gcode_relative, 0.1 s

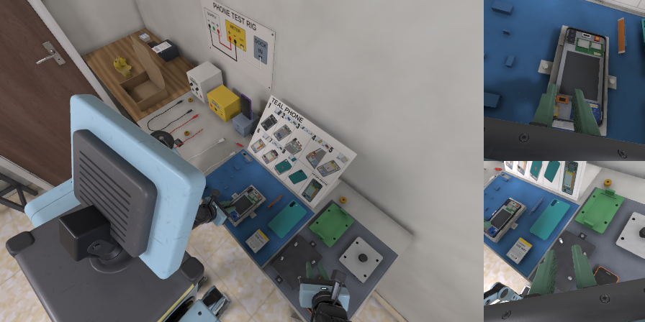R 370 -370 208, 58 40 -71, 57 -82 0, 22. L 396 2 38, 68 -11 -72, -16 -99 0, 22. Base. Camera 191 -296 945, 38 37 -85, 64 -77 -5

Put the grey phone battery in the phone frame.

T2 G91 G1 X-0.6 Y0.0 Z3.2
